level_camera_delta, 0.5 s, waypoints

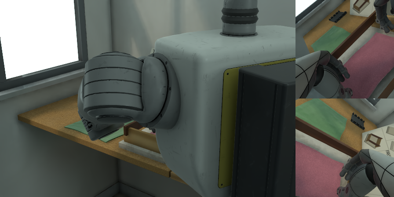R 161 580 1476, 17 98 -13, -58 20 79, 24, tips 15 31 134, 26 70 135, 7 71 135, -11 44 71. L 32 581 1312, 17 98 -12, 59 -20 -79, 24, tips 15 -31 134, 25 -70 136, 7 -71 136, -11 -44 72. Base. Camera 672, -1 33 94, 100 2 0

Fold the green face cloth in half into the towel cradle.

R423435522512499516526t498487500i500514500m500513500r500500500 L426435521511499515524t498513500i500487500m500487500r500500500 B500500500
